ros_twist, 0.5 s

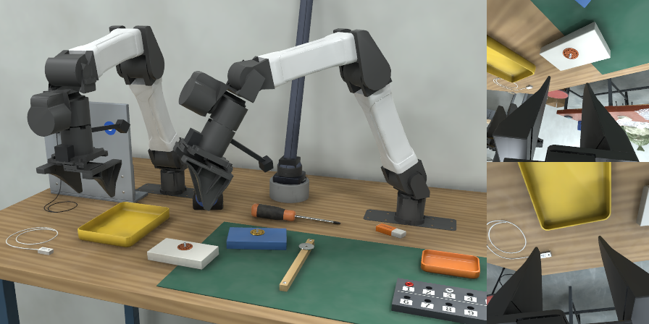R 396 -295 916, 0 0 -100, 0 100 0, 75. L 369 -63 911, 31 -40 -86, 77 64 -3, 44. Camera 1274 357 1277, -90 -34 -28, -35 94 -1

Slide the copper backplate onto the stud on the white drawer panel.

finished: true
